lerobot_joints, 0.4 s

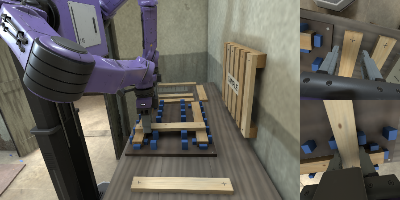R joints 63 43 82 121 -93 -94 109, 338 -104 848, 0 0 -100, 3 -100 0, 39. L joints 124 -16 -1 131 -54 15 61, 315 227 842, 1 0 -100, -3 100 0, 49. Torso joints 832. Base. Camera 476 -708 1193, -18 91 -36, 98 16 -10
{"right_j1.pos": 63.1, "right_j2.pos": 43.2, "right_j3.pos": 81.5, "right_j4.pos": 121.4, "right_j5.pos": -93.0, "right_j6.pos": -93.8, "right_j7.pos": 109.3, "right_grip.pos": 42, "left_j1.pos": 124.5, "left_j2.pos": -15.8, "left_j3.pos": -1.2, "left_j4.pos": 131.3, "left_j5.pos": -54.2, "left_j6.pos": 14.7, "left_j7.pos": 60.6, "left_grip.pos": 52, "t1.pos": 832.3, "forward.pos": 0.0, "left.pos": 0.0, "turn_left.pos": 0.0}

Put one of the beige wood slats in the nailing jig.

{"right_j1.pos": 63.5, "right_j2.pos": 43.1, "right_j3.pos": 81.6, "right_j4.pos": 121.7, "right_j5.pos": -92.6, "right_j6.pos": -94.2, "right_j7.pos": 109.7, "right_grip.pos": 58, "left_j1.pos": 119.1, "left_j2.pos": -16.6, "left_j3.pos": -2.6, "left_j4.pos": 127.8, "left_j5.pos": -50.4, "left_j6.pos": 16.3, "left_j7.pos": 56.6, "left_grip.pos": 52, "t1.pos": 830.9, "forward.pos": 0.0, "left.pos": 0.0, "turn_left.pos": 0.0}
